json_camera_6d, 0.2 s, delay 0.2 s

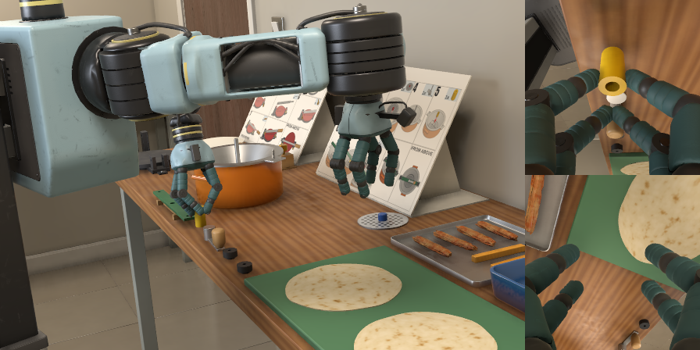R 169 12 1225, 8 96 26, -67 24 -70, 53, tips 19 -35 131, 19 35 131, -19 35 131, -19 -36 131. L -122 66 1500, 18 98 -3, 94 -16 29, 16, tips 19 16 130, 19 -16 130, -19 -5 131, -19 6 131. Base. Camera 490, -8 -96 -25
{"right": {"position": [0.169, 0.012, 1.225], "rotation": [0.740, 0.113, -0.663, -0.668, 0.243, -0.704], "gripper": 0.053, "thumb": [0.019, -0.035, 0.131], "index": [0.019, 0.035, 0.131], "middle": [-0.019, 0.035, 0.131], "ring": [-0.019, -0.036, 0.131]}, "left": {"position": [-0.122, 0.066, 1.500], "rotation": [-0.284, 0.083, 0.955, 0.942, -0.162, 0.294], "gripper": 0.016, "thumb": [0.019, 0.016, 0.130], "index": [0.019, -0.016, 0.130], "middle": [-0.019, -0.005, 0.131], "ring": [-0.019, 0.006, 0.131]}, "base": [0.000, 0.000, 0.000]}

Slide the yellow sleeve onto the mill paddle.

{"right": {"position": [0.169, 0.012, 1.225], "rotation": [0.740, 0.113, -0.663, -0.668, 0.242, -0.704], "gripper": 0.053, "thumb": [0.019, -0.035, 0.131], "index": [0.019, 0.035, 0.131], "middle": [-0.019, 0.035, 0.131], "ring": [-0.019, -0.036, 0.131]}, "left": {"position": [-0.114, -0.018, 1.524], "rotation": [-0.284, 0.084, 0.955, 0.942, -0.161, 0.295], "gripper": 0.001, "thumb": [0.019, 0.010, 0.128], "index": [0.019, -0.005, 0.126], "middle": [-0.019, 0.007, 0.125], "ring": [-0.019, -0.007, 0.125]}, "base": [0.000, 0.000, 0.000]}
